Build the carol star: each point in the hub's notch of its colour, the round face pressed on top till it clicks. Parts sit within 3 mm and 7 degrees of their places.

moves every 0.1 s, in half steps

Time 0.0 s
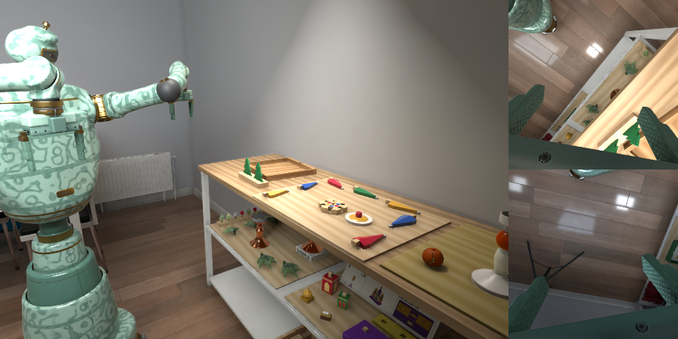C516 R371553444500600500556500583110e307504411 L412546632500600500556500583110e415511563

hold
hold
B501499502
B503498504
B504497507
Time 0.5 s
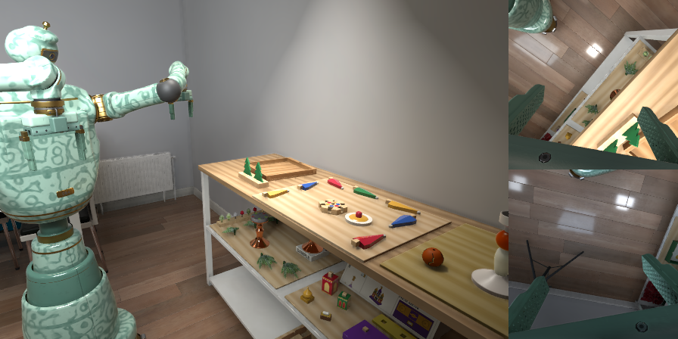C516 R372553444500600500555500583110e308504411 L411546632501600500555500583110e415511563

R500500498 B505497509
B507496511
B508495513
B509494515
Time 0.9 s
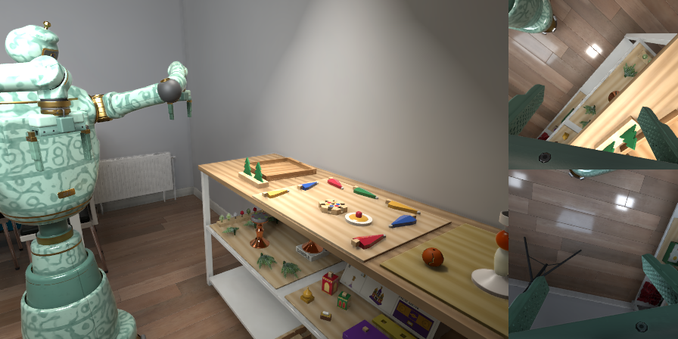C516 R376553443500600500553500585110e313504408 L410546633500600500553500585110e416511564

L498498500 B510493517
B511492518
B513492521
B514491523
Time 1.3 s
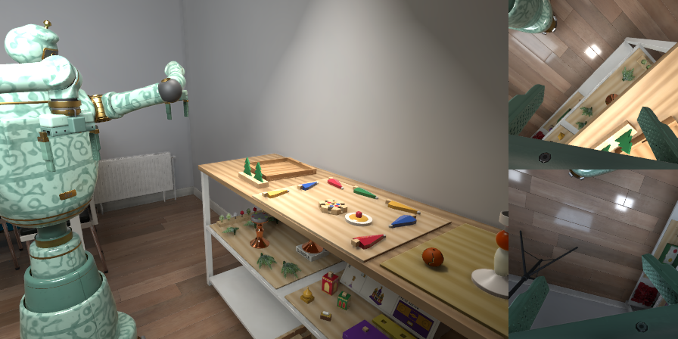C516 R384553442500600500547500588110e322504404 L406546634500600500547500588110e416511565

B515491525
B516490526
B518489528
B519488530
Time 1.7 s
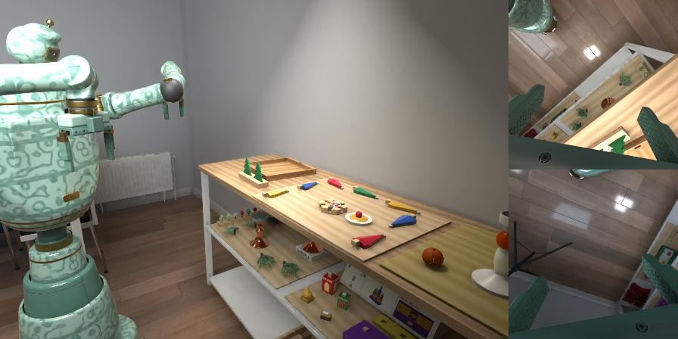C516 R395553442500600500540500592110e336504399 L401546635500600500540500592110e417511567

B520488532
B520487534
B521486535
B523486536
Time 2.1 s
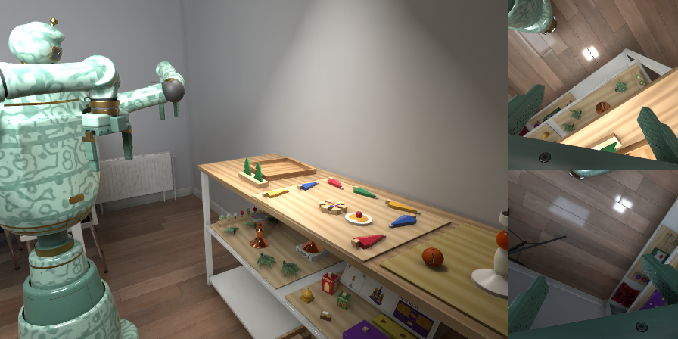C516 R407553443500600500532500595110e354504394 L396546635500600500532500595110e417511569

B524485538
B524485540
B525485541
B526484542
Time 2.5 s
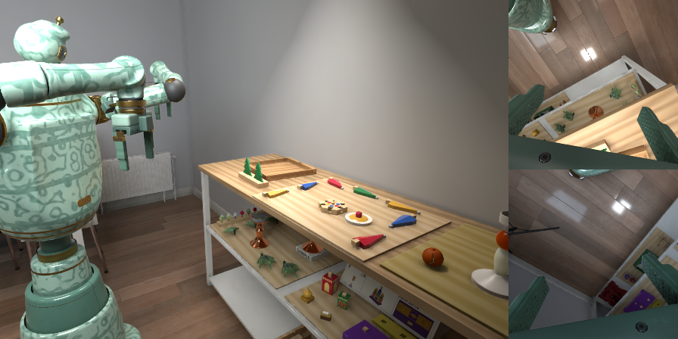C516 R424553446500600500519500598110e375504391 L387546635500600500519500598110e418511572

B527483543
B527483544
B528483546
B529483547
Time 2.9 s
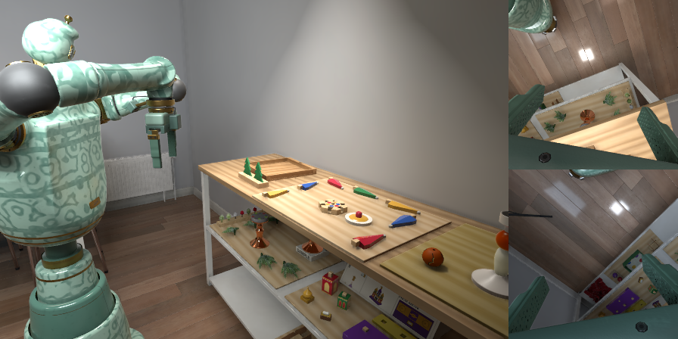C516 R441553451500600500505500600110e400504390 L379546634500600500505500600110e418511576

B530482547
B530482547
B530481549
B530481549
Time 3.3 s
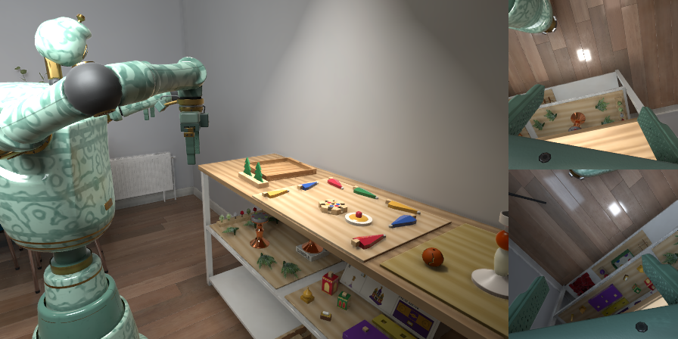C516 R459553459500600500491500600110e426504393 L371546631500600500491500600110e418511579

B531481550
B531482551
B531482551
B532481551
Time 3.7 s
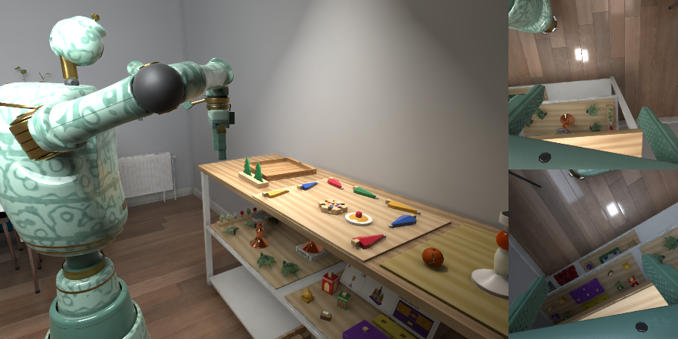C516 R475553471500600500476500597110e453504401 L363546628500600500476500597110e416511583

B532480550
B532480551
B532481551
B532481551
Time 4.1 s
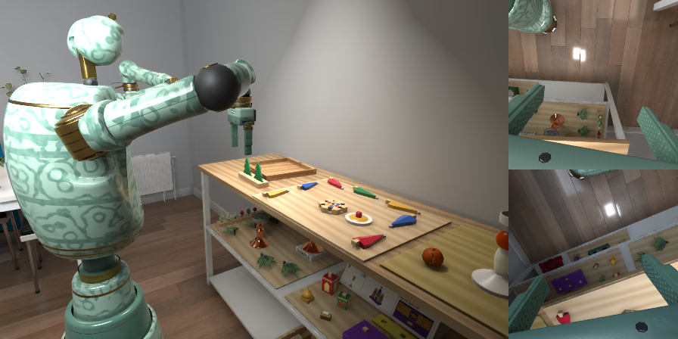C516 R490553485500600500461500592110e479504412 L355546622500600500462500592110e415511587

B531481551
B531481550
B531481550
B531482549
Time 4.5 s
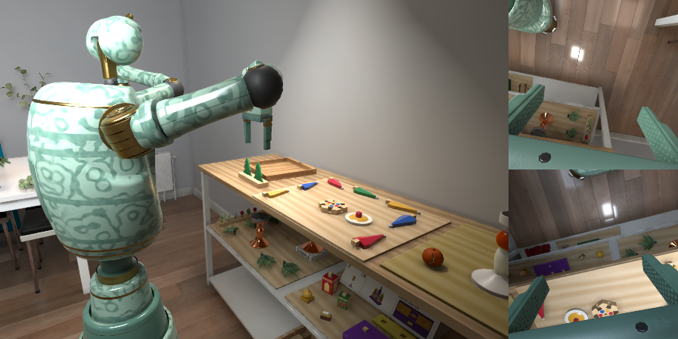C516 R503553501500600500448500585110e503504427 L348546616500600500448500585110e413511590

B530482549
B530482548
B530482548
B529482547
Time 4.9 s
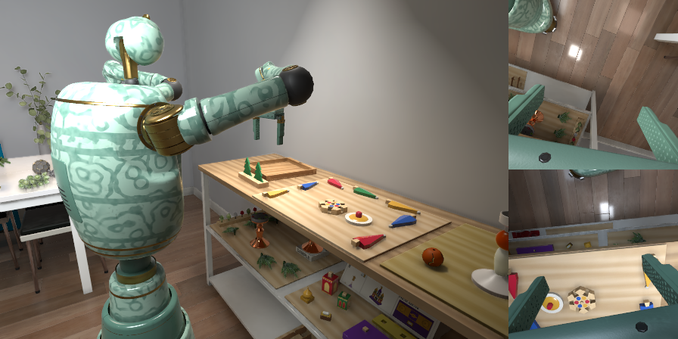C516 R511553515500600500438500578110e523504444 L343546610500600500438500578110e410511593

B528482546
B528483544
B527484544
B526484542
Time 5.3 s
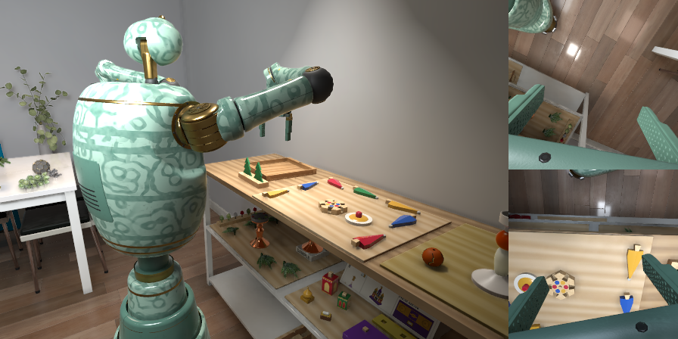C516 R519553534500600500427500568110e539504463 L339546603500600500427500568110e408511595

B525484541
B525485540
B524485539
B523486538
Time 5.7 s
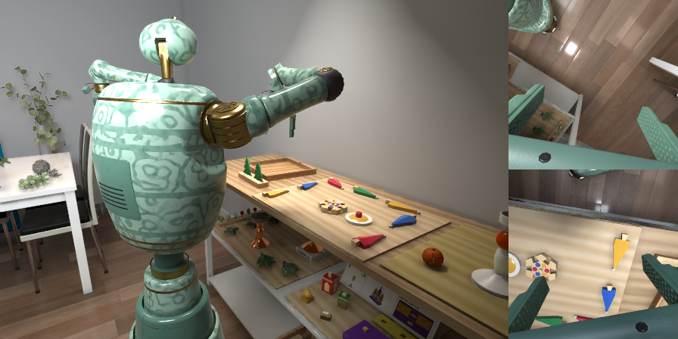C516 R523553549500600499419500559110e551504482 L336546596500600500419500559110e405511597

B522486536
B521487534
B520487532
B519488530
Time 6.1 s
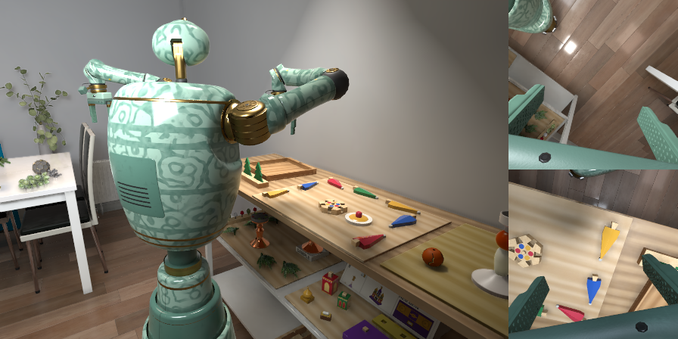C516 R524553562500600499413500550110e560504499 L334546590500600500414500550110e403511598

B518489529
B517490528
B515490526
B514491523
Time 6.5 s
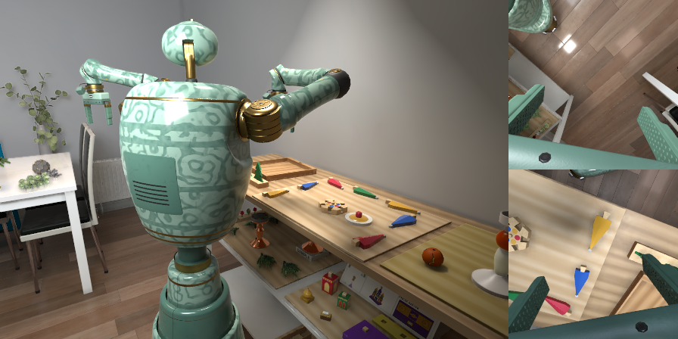C516 R525553573500600499410500543110e566504513 L333546585500600500410500543110e401511599

B513492521
B512492519
B511493518
B510494516
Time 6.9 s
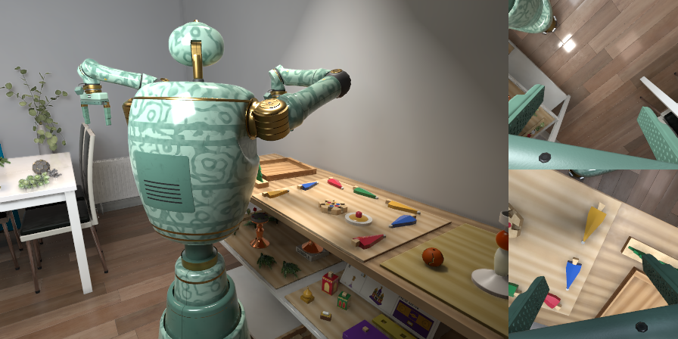C516 R525553581500600500407500538110e569504523 L332546582500600500407500538110e399511599

B508495514
B507495511
B505496509
B504497507
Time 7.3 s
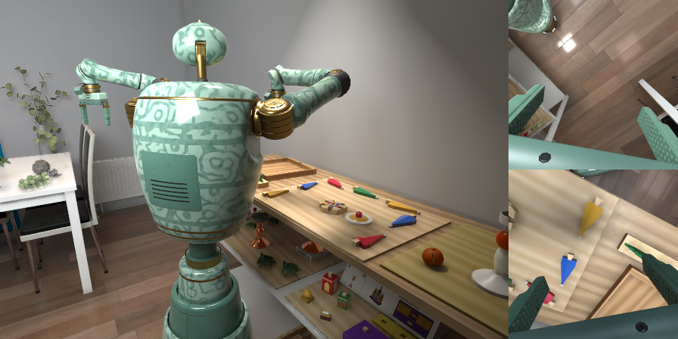C516 R525553585500600499406500535110e571504530 L332546580500600500406500535110e398511600

B503498505
hold
hold
hold
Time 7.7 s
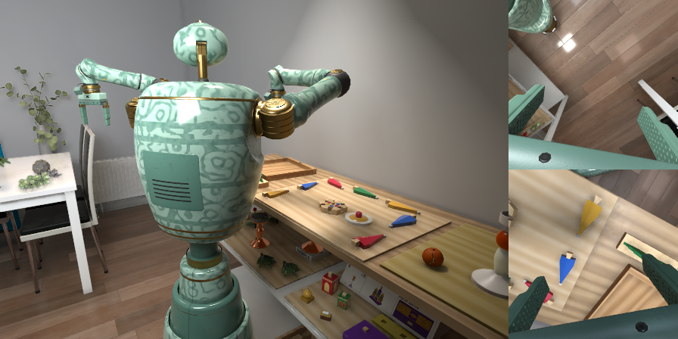C516 R524553586500600499406500534110e571504531 L332546580500600500406500534110e398511600

R497516495500506500460
R496538491500512500460
R491570484500524500460
R486600479500534500500
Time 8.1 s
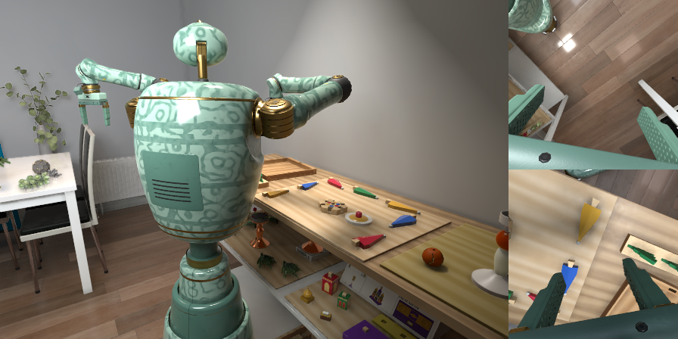C516 R523565583500600499411501546068e573509532 L332546580500600500406500534110e398511600

R483622474500542500500
R483632472502546500500
R482636470502546500500
R482634470500546502500
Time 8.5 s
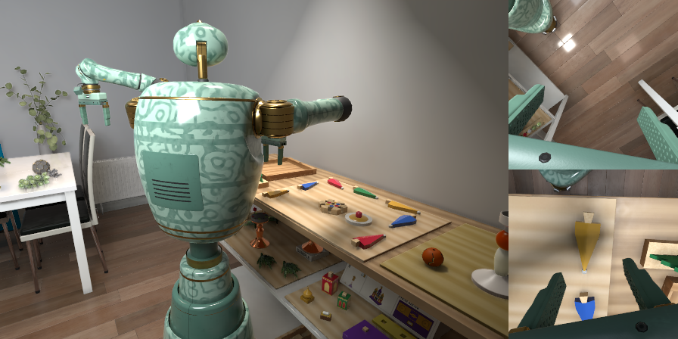C516 R519593577501600500431501573068e575526533 L332546580500600500406500534110e398511600

R483626472500544502500e496592497
R484612476502540500500
R487582483502528500500
R492550488500516500500
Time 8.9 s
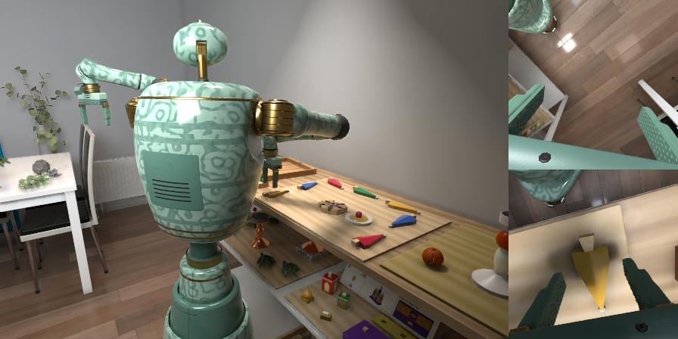C516 R516615573500600500451500587068e574543532 L332546580500600500406500534110e398511600

R497524493500508500500
hold
hold
hold
hold
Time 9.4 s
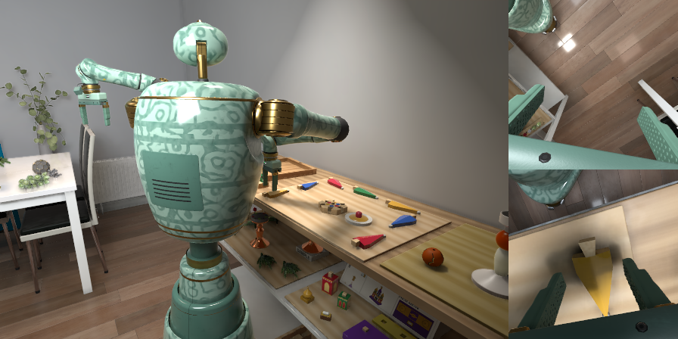C516 R516617572500600500453500588068e574545532 L332546580500600500406500534110e398511600

R500514500
R502528500
R502534498500502500500
R500532498
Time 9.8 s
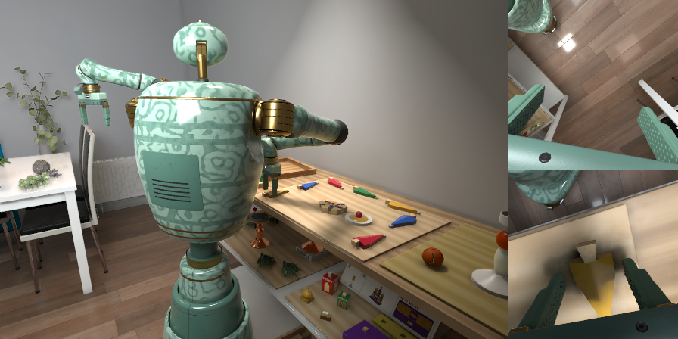C516 R517621572500600500454500589068e573548532 L332546580500600500406500534110e398511600

R500524500
R500514500
R500506498
hold
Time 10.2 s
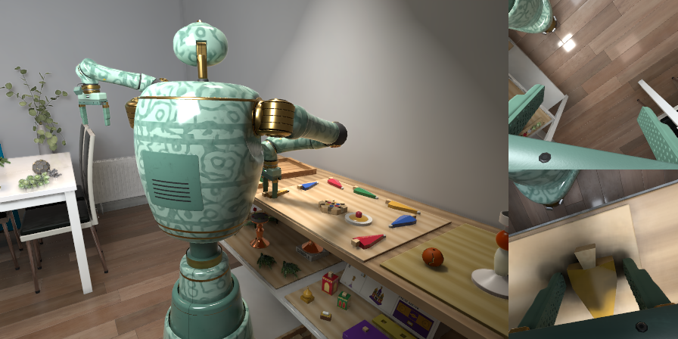C516 R517625572500600500454500589068e572550532 L332546580500600500406500534110e398511600

hold
R500498500500500500470
hold
hold
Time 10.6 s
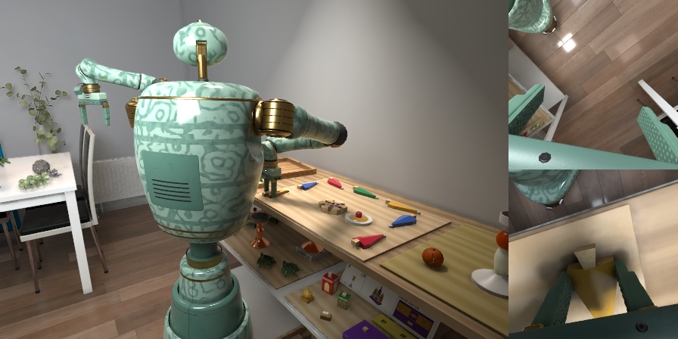C516 R517625572500600500454500589049e572550532 L332546580500600500406500534110e398511600

hold
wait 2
R500486500
R500470498
R502456498
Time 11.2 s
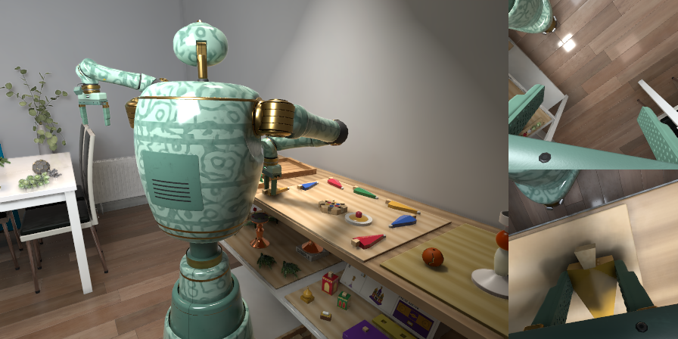C516 R517621572500600500454500589049e573548532 L332546580500600500406500534110e398511600

R509448496500498500500
R529454490500492500500
R555466479500486500500
R588482469500478500500
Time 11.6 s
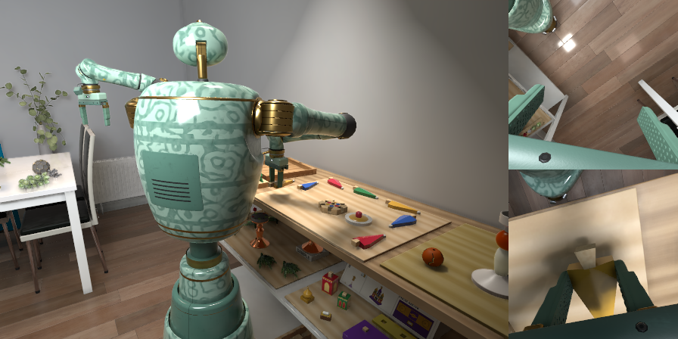C516 R525612570500600500447500585049e578541527 L332546580500600500406500534110e398511600

R610494461498472500500
R621500457498470500500
R623500458500470500500
R625500456500470498500
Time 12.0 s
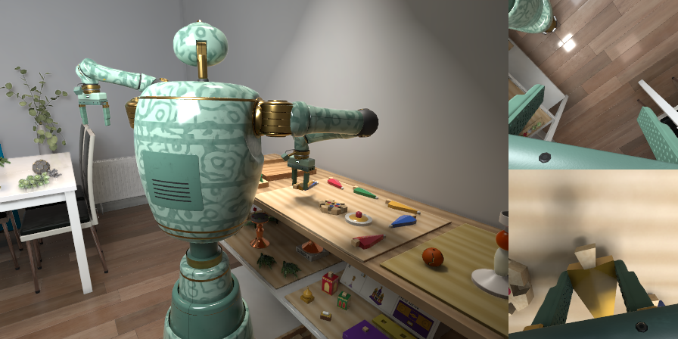C516 R551612561499600500430499571049e589536507 L332546580500600500406500534110e398511600

R625500456500468498500
R623504458500468498500
R616508461500470498500
R599516467500476498500
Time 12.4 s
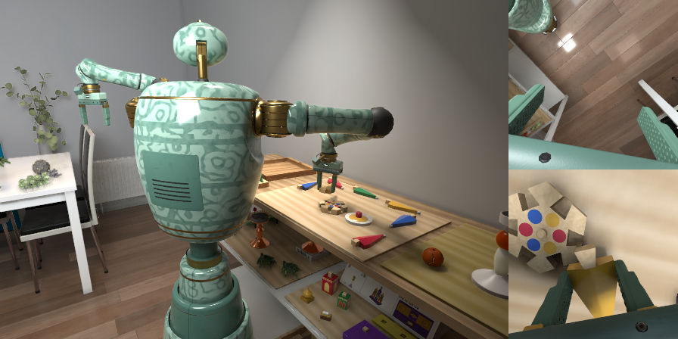C516 R577614552500600500416499554049e593533488 L332546580500600500406500534110e398511600

R574522476498482498500
R540520486498490500500
R515516495500496500500
hold
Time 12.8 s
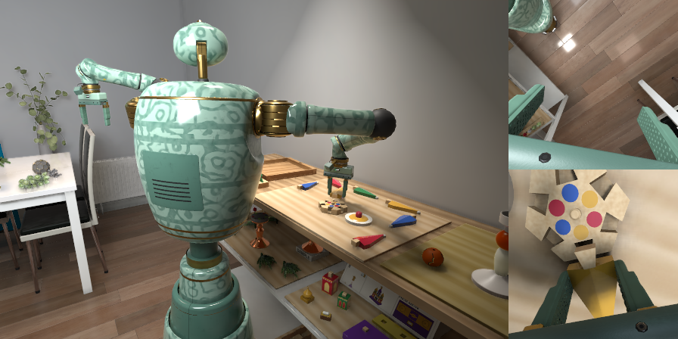C516 R585617550500600500413500548049e593534484 L332546580500600500406500534110e398511600

R500502500
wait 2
R500500498
R503500496
R505502497500498498500
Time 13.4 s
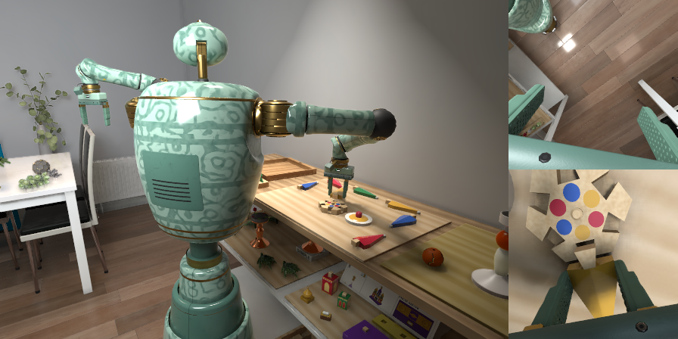C516 R585618549500600500412500548049e593534484 L332546580500600500406500534110e398511600

R502504498
R500508500
R500510500
R500510498
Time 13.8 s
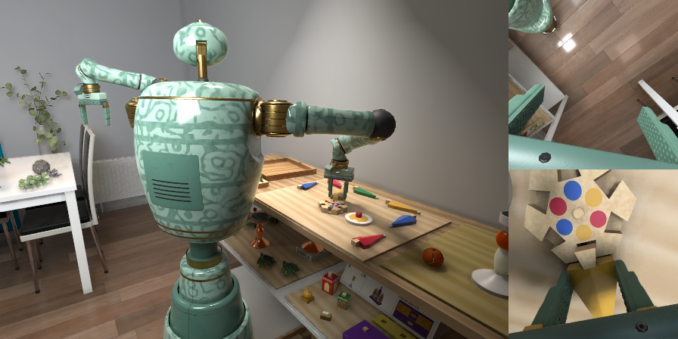C516 R585620549501600500412501548049e593534484 L332546580500600500406500534110e398511600

R498510498
R498510498
R500510500
R500510500
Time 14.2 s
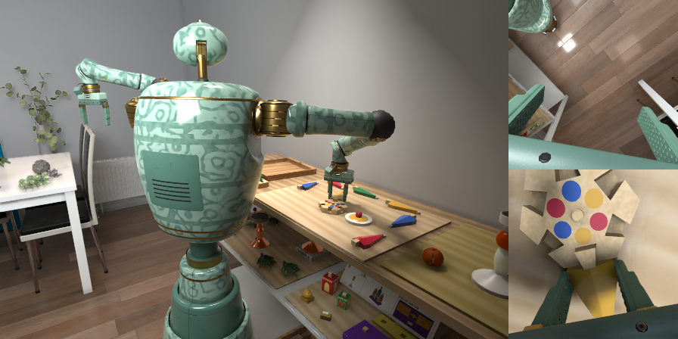C516 R585622549501600500412501548049e593535485 L332546580500600500406500534110e398511600

R500510500
R500510500
R500510498
R500508498
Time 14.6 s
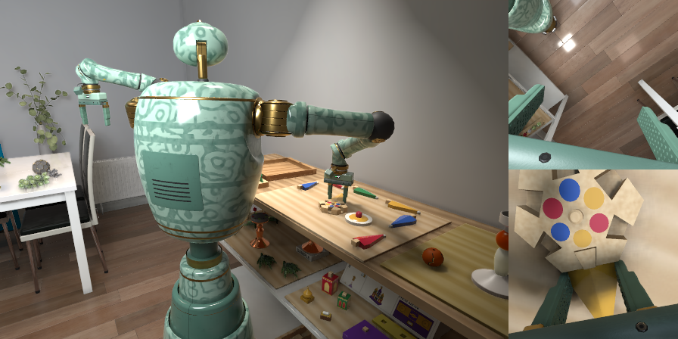C516 R585625549501600500412501548049e593536486 L332546580500600500406500534110e398511600

hold
hold
hold
R498498502500506500500
R498498502500512500500
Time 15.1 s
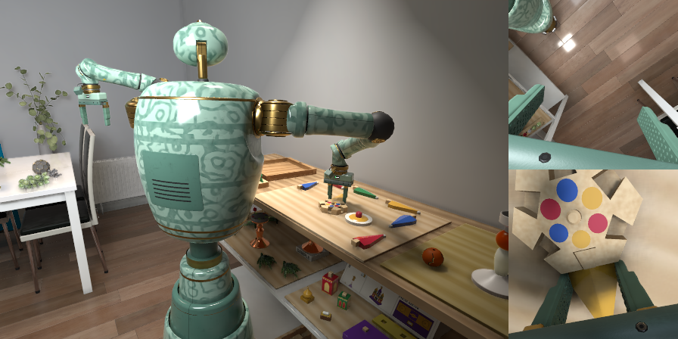C516 R585625549501600500413501549049e593536486 L332546580500600500406500534110e398511600

R498500502500518500500
R496500499500522500500
R496500499500524500500
R496500499500526502500
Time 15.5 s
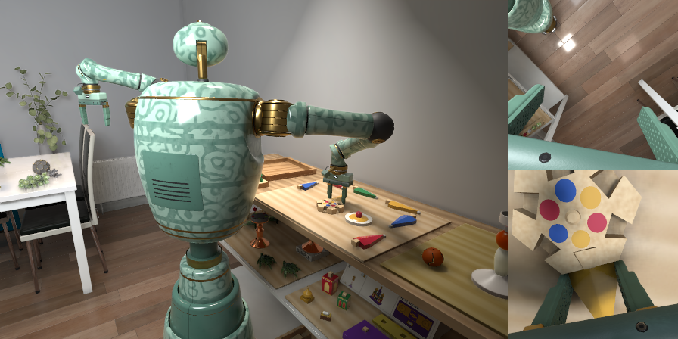C516 R585625549501600500423501564049e593536486 L332546580500600500406500534110e398511600

R494500499500526502500
R494500499500524500500
R496500499500518500500
R496502497500514500500
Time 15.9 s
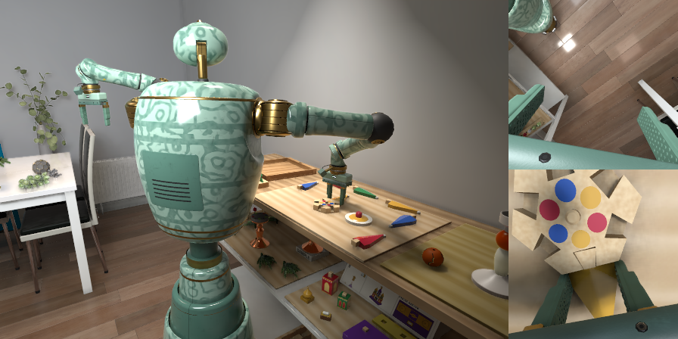C516 R584625549500600499434500575049e593537486 L332546580500600500406500534110e398511600

hold
R498502498500502500510
R500502500500500500508
hold
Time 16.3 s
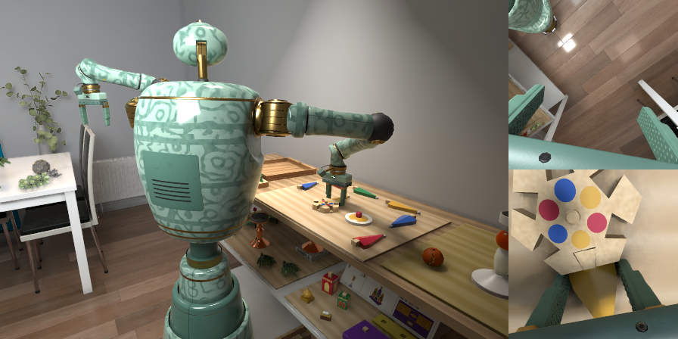C516 R584625549500600499435501576057e593537486 L332546580500600500406500534110e398511600

hold
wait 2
R498486498
R498470498
R500454502
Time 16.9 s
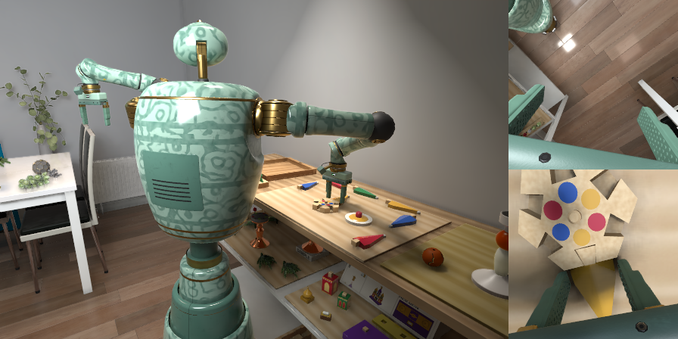C516 R583621549500600500435501576057e593536485 L332546580500600500406500534110e398511600

R496448507500500500511
R484456527500502500500
R471468553
R456482585500502500500
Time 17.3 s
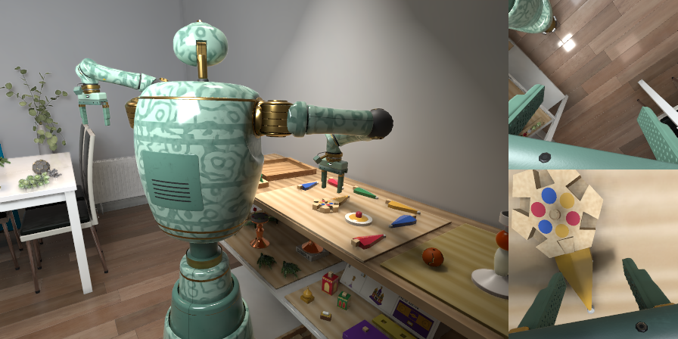C516 R580613555500600500436500577068e593534488 L332546579500600500406500534110e398511600

R444494605500502500500
R437502616500504500500
R437506618500504500500
R440510612
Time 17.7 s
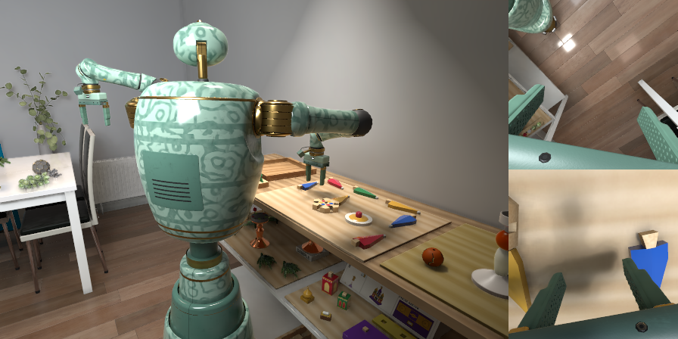C516 R568613579500600499438501578068e587536513 L332546580500600500406500534110e398511600

R445514599502502500500
R460514574
R476510546502502500500
R490506520
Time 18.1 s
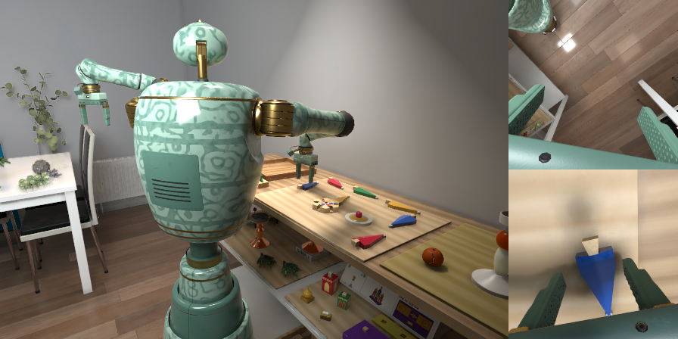C516 R559616595500600499439501579068e577540529 L332546580500600500406500534110e398511600

hold
hold
hold
R500516500
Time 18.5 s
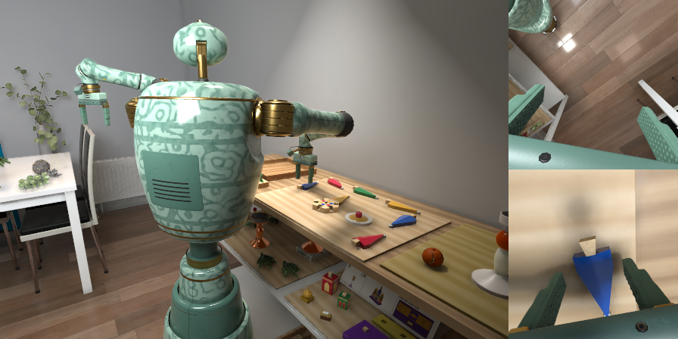C516 R558616596500600500439500579068e577540529 L332546580500600500406500534110e398511600

R500530500
R500536500
R502532500500500498500
R500524500
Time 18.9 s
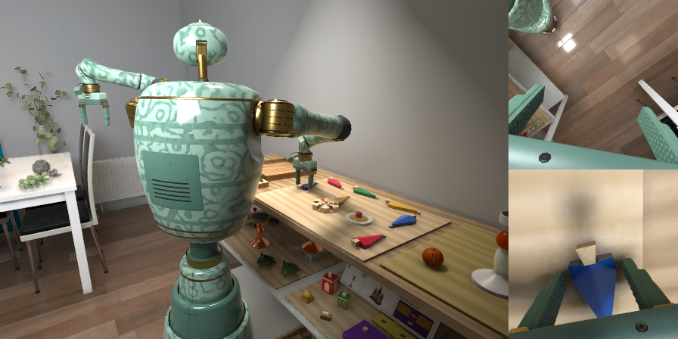C516 R558624596500600500439501579068e575544530 L332546580500600500406500534110e398511600

R500514500
R500506500
hold
hold
R500498498500500500470
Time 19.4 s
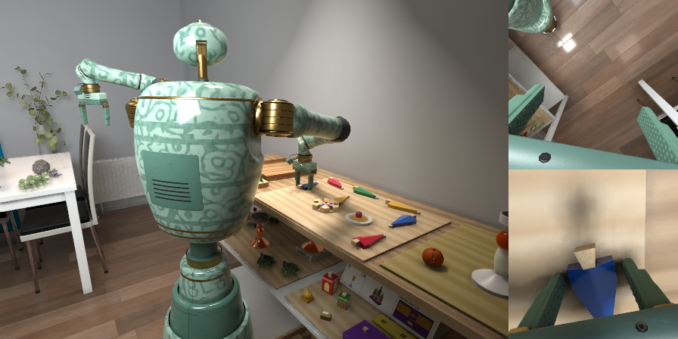C516 R558625596501600500439501579068e575545531 L332546580500600500406500534110e398511600

hold
R500500500
hold
hold
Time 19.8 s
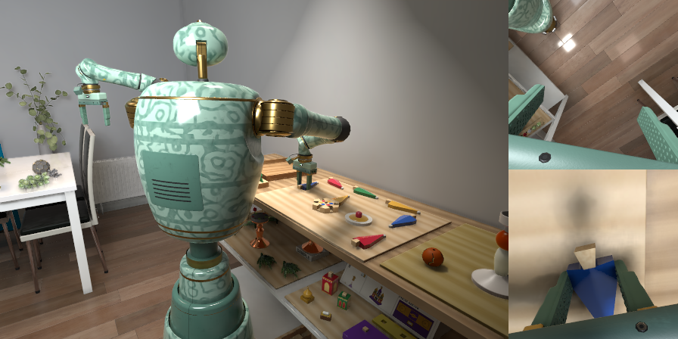C516 R558625596501600500439501579049e575545531 L332546580500600500406500534110e398511600

hold
R500486498
R500470498
R501452496
R502446490500504500500
